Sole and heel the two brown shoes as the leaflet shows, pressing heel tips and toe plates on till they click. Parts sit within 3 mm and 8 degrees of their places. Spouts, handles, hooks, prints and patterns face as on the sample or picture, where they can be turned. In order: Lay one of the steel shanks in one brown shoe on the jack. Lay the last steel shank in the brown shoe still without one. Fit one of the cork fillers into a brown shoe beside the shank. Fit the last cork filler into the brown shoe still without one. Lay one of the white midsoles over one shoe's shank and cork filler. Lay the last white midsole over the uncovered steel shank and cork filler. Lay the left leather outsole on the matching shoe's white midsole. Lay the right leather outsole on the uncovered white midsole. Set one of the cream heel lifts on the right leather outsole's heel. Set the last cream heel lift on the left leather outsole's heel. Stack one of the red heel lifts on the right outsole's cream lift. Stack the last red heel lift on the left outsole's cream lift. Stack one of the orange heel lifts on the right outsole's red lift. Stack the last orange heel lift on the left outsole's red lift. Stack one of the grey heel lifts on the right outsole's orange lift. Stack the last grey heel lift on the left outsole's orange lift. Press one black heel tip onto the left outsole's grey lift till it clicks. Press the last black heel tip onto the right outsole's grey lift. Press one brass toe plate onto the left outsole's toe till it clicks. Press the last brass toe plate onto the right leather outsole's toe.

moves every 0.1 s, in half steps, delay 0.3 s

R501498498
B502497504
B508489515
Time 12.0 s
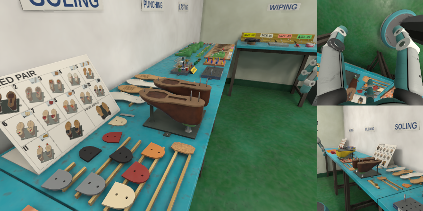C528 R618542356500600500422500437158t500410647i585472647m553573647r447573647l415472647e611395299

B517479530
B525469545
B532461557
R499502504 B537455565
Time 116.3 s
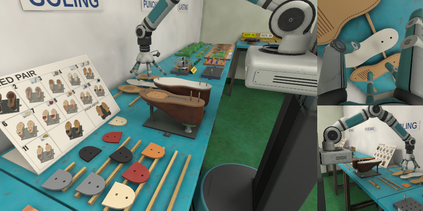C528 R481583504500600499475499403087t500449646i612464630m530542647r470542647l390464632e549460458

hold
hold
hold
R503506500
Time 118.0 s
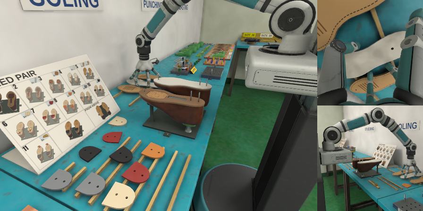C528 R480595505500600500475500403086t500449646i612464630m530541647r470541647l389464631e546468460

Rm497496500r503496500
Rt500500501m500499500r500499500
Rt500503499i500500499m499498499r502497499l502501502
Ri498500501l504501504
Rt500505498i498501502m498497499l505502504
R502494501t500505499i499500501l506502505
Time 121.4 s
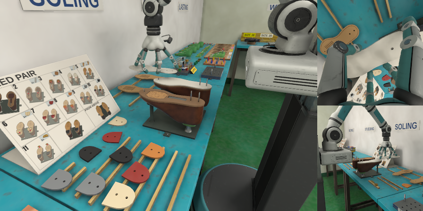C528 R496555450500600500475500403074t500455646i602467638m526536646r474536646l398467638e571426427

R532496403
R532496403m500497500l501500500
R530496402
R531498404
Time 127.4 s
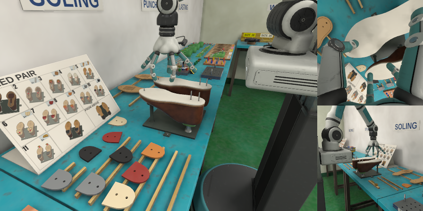C528 R508554427499600499473499404096t500443647i613464629m533545647r467546647l387463629e582420417

R483518618
R484520616
R482526615
R484532613
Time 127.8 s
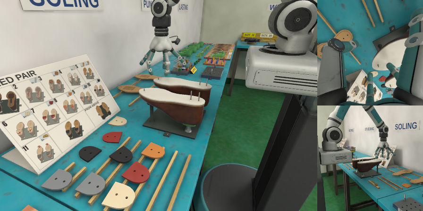C528 R504557449500600499473499404096t500443647i613464629m533545647r467546647l387463629e575424427

R484536613
R485536612
R485538612
R483538611
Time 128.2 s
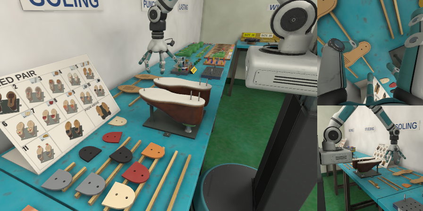C528 R499563477500600499473499404097t500443647i613464629m533545647r467546647l387463629e567432439

R483538611
R483538611502502501500
R484540609
R484538606
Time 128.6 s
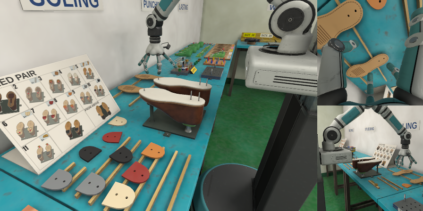C528 R495572501500600499473499404097t500443647i613464629m533545647r467546647l387463629e560443452

R485534597
R487528584
R491520557
R497510532
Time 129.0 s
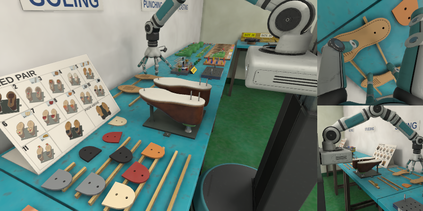C528 R492580525500600499472499404097t500443647i613464629m533545647r467546647l387463629e556460466

R499502512
hold
hold
R501500498
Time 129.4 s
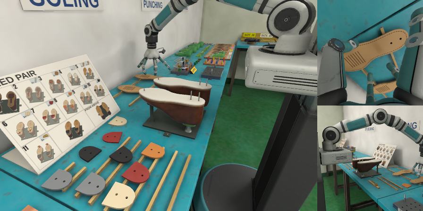C528 R490584536500600499472499404097t500443647i613464629m533545647r467546647l387463629e554473472

hold
hold
hold
R502504497501500498500
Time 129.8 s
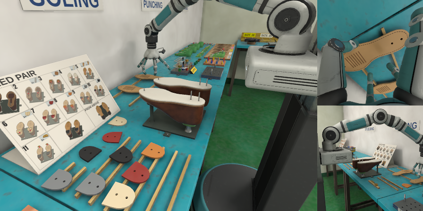C528 R490585536499600500472499404097t500443647i613464629m533545647r467546647l387463629e554473473

R504512498
R504526498
R504536498
R502536497
R502526497
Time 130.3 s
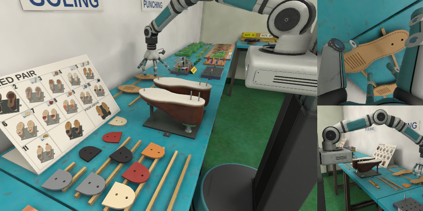C528 R490587536500600500472500404097t500443647i613464629m533545647r467546647l387463629e554474473

R501514498
R503506500
hold
hold
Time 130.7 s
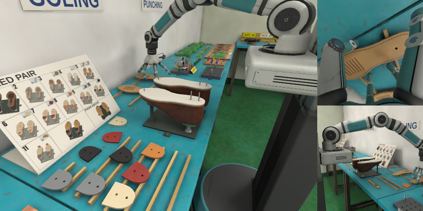C528 R490593535500600500472500404097t500443647i613464629m533545647r467546647l387463629e553478474

R501498498t500502500m499499500r501499500
Rt500505500m497496500r503496500
Rt500505500
Rt500505500m497496500r503496500
Rt500505500m497496500r503496500
Rt500505500m497496500r503496500
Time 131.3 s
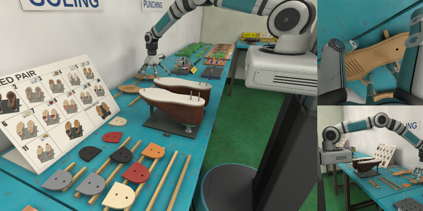C528 R490594535500600500472500404094t500445647i613464629m532544647r468545647l387463629e552479474

Rt500501500m497496500r500499500
Rt500501500m499499500r500499500
Rt500504499i497501503m498498499r502497499l503501503
Ri496501504m499498499l506502505
Rt500505499i495502504l506502505
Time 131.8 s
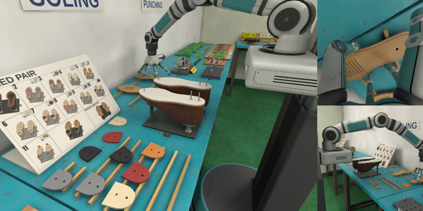C528 R490594535500600500472500404083t500450647i613464629m528539647r471541647l387463629e552479474

R501496498i494502505r502497499l505501504
R501492498i494502504l505502504
R501488498i495501504r501497500l505502504
R503486500
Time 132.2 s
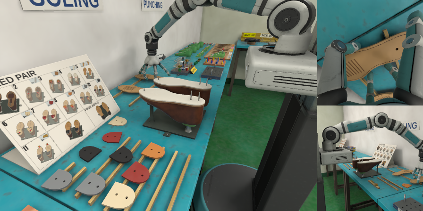C528 R490594535500600500472500404082t500451646i608465633m528539647r471541647l393465634e552479474

R503486500
R503486500
R501488498
hold
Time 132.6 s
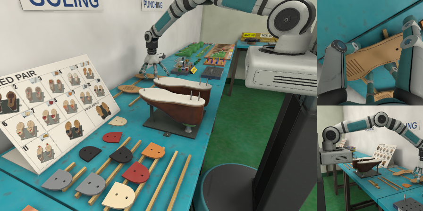C528 R490593535500600500472500404082t500451646i603466637m528539646r471541647l397467637e553478473

hold
hold
R503496495
R506492487
R510484473i499501500r501496499
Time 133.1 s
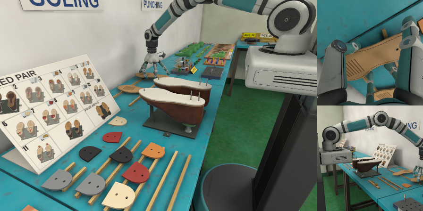C528 R490591535500600500472500404082t500451646i602466638m528539646r471541647l398467638e553476473

R514478459
R520470441
R525466427
R530460416
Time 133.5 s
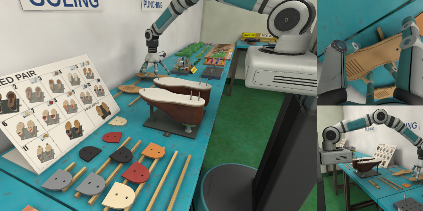C528 R492589531500600500472500404082t500451646i601467638m528539646r471540647l398467638e553473472

R534458411
R533456408
R534456407
R533456405
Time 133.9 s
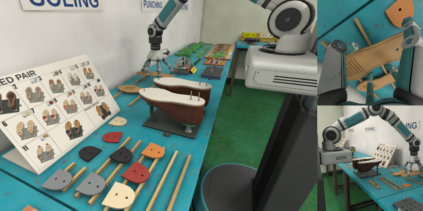C528 R497582515500600500472500404082t500451646i601467638m528539646r471540647l398467638e556457464

R531456407
R533456408
R533456408
R533456408
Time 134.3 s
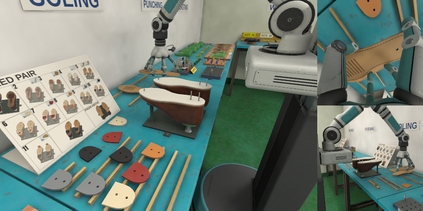C528 R504573495500600501472501404082t500451646i601467638m528539646r471540647l398467638e562442452

R533456408
R533458408m500497500r500496500
R533458408
R533458408
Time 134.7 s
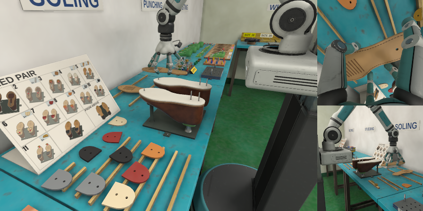C528 R511564476500600501472501404082t500451646i601467638m528539646r471540647l398467638e571430440

R533460408
R533466408
R534472411
R532482417
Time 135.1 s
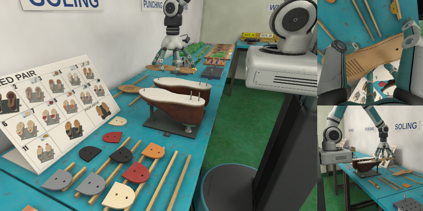C528 R517555456500600501472501404082t500451646i601467638m528539647r470540647l398467638e582421428

R529490425
R522498437
R517502451
R514504470
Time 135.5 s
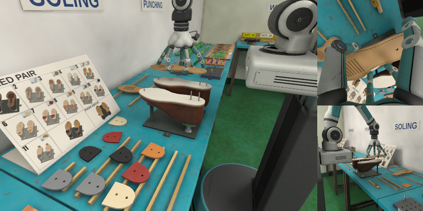C528 R524551437500600501472501404082t500451646i601467638m528539647r470540647l398467638e594417419

R508504486
R503502495
hold
Rr502497499
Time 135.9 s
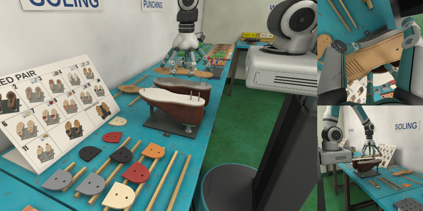C528 R527551427500600501472501404082t500451646i601467638m528539647r470540647l398467638e598416416

hold
hold
hold
hold
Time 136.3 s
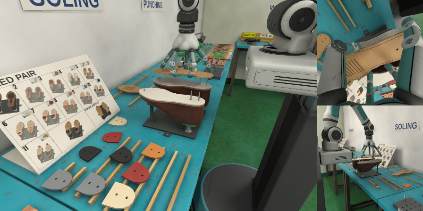C528 R527552427500600500472500404082t500451646i601467638m529539647r471540647l398467638e597416416

R503498502
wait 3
R502502501
R500506503
R502510504
R503514502
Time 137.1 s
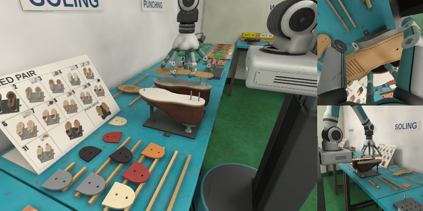C528 R527552427500600500472500404082t500451646i601467638m529539647r471540647l398467638e598416416

R502516501500502500500
R502518501
R502522501
R503526502
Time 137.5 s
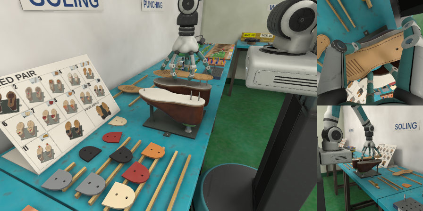C528 R527554427500600500472500404082t500451646i601467638m529539647r471540647l398467638e595416416

R502524501
R502520501
R502512501
R503506502m499498500r500496500
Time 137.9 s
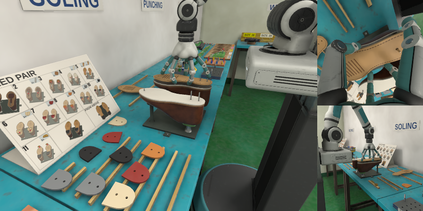C528 R527560427501600500471500404082t500451646i601467638m529539647r471540647l398467638e591418417

hold
hold
hold
Rt500502500m500499500r500498500
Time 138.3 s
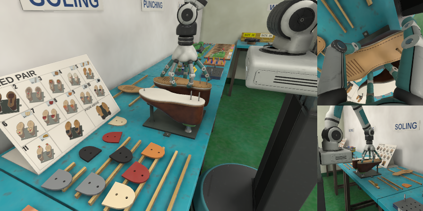C528 R527562427500600500471500404082t500451646i601467638m529539647r471540647l398467638e588418418

Rt500501500m501500500r500500499
Rt500499500r500501500
Rm501501500r499501500
Rt500499500m501501500
Rt500498500m501502500r499501500
Rt500496500m503504500r497503500
Rm502503500
Rr498502500
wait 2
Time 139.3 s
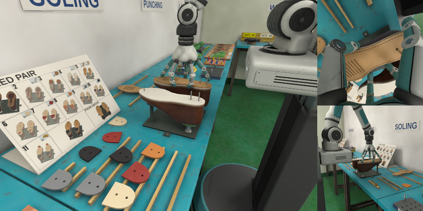C528 R527562427500600500471500404090t500447647i601467638m531542647r469543647l398467638e588418418

hold
R502492501
R500482503500502500500t500499500i502499499m502502500r499501500l498499499
R497470508500510500500t500498500i507498496m502503500l494498495
R490462515500522500500i509497494l492497494
R477464525500540500500i507497494r499501500l496498496
R469474534500556500500i504498496l494498494
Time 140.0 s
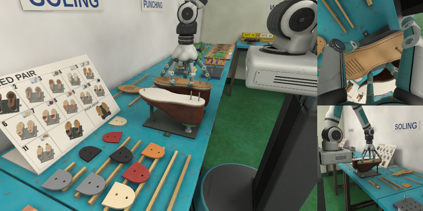C528 R527561427500600500471500404093t500445647i602467638m532543647r468544647l397467638e589418417

R464486541499566502500i503499497l493498494
R462494544499570502500i503499498l494498495
R459498544500572500500i504499496
R459502544500572500500i503499497
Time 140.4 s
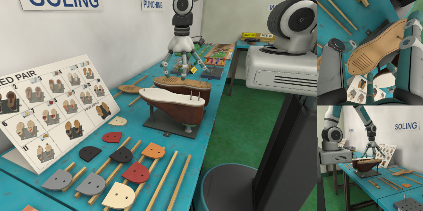C528 R522554432500600500445501416096t500444647i609464633m533546647r467545647l393465635e591418418

R459506544500572500500
R459508544500572500500
R460510546502572501500
R460512546502572501500
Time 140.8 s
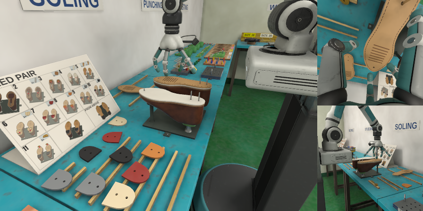C528 R513554441500600500410500455097t500444647i612463630m533546647r467546647l388464630e584420422

R460516546502572501500
R460522543499574502500
R460528543499574502500
R460532546502572501500
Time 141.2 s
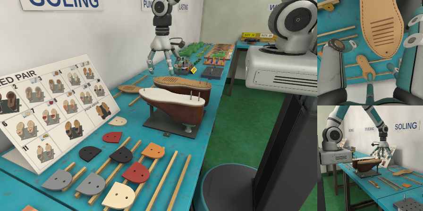C528 R504556451501600500400501508097t500444647i613463629m533546647r467546647l387463629e575424427

R462534544502572501500
R460536543502572501500
R460538543502572501500
R459538544499572502500
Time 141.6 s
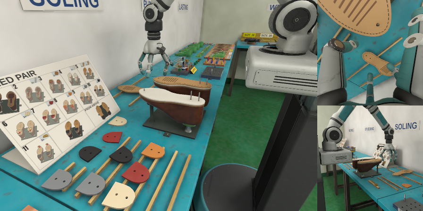C528 R495562460500600500419501558097t500444647i613463629m533546647r467546647l387463629e565431433

R460538546499572502500
R460538546502572501500
R460538543502572501500
R461536541502572501500
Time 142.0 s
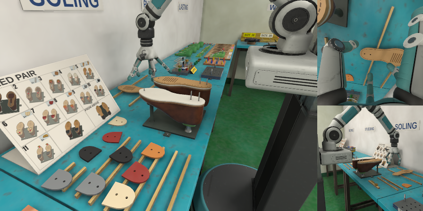C528 R487570468501600500454500589097t500444647i613463629m533546647r467546647l387463629e556441439

R465534539502566501500
R469530534500556503500
R479520522500538503500
R491510513502522501500
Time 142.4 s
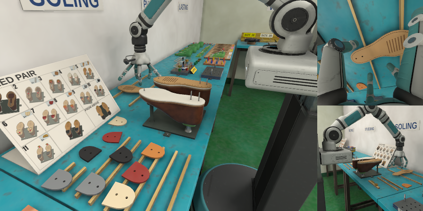C528 R476579479501600500513500599097t500444647i613463629m533546647r467546647l387463629e548452445

R498502506500510500500
hold
hold
hold
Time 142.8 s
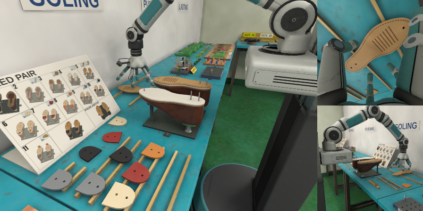C528 R471584484500600500541500591097t500444647i613463629m533546647r467546647l387463629e544459448

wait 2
R501506498
R501514498
R501528498
R502536497502498501500
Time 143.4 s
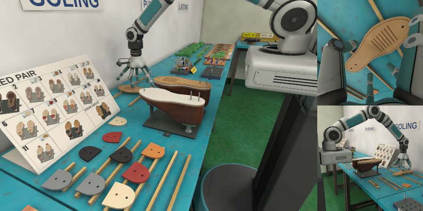C528 R471584484500600500544500590097t500444647i613463629m533546647r467546647l387463629e544460448

R502534497
R504526498
R503516500
R502506501
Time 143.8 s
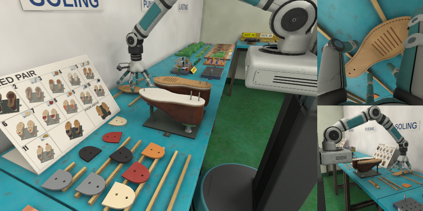C528 R471591484500600501543500590097t500444647i613463629m533546647r467546647l387463629e542463449

R502500501
hold
Rt500504500m498497500r502497500
Rt500505500m497496500r503496500
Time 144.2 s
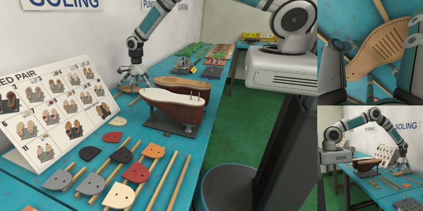C528 R471594484500600501543499590097t500444647i613463629m533546647r467546647l387463629e541465449

Rt500505500r503496500
Rt500505500m497496500r503496500
Rt500505500m497496500r503496500
Rt500505500m497496500r503496500
Rt500499500m500500499r503496500
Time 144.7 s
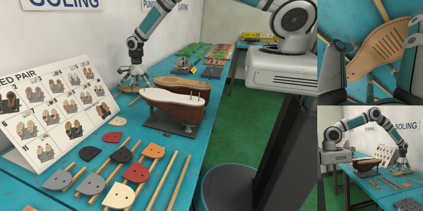C528 R471594484500600501543499590088t500449647i613463629m531542647r469542647l387463629e541465449

Rt500502499i499500501m499498499r501499499
Rt500504499i496502504m498497499r501498499l503501502
Rt500505499i494502505l504501504
Rl506502505
R503496500i495501504l506502505
R503492500i495502504m499497500
R502488501i495502504l504501503
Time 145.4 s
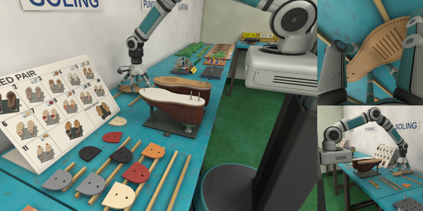C528 R471594484500600501543500590083t500451646i610464632m529541646r472539646l390464631e541465449

R502484501l503501502
R502484501
R502486501
hold
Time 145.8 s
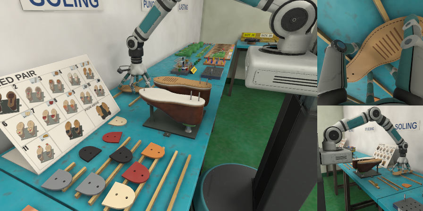C528 R471593483500600501543499590083t500451646i604466637m529541646r472539646l395466636e541465449

R503496500
hold
hold
hold
